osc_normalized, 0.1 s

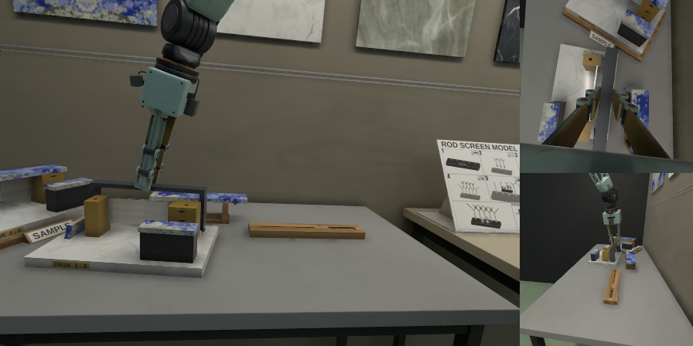R 797 -613 995, 26 -11 -96, -12 -99 8, 30. Camera 627 94 1151, -12 -97 -19, -99 11 7

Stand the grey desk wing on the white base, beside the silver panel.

[0.000, 0.011, -0.004, 0.000, 0.000, 0.000, 0.80]
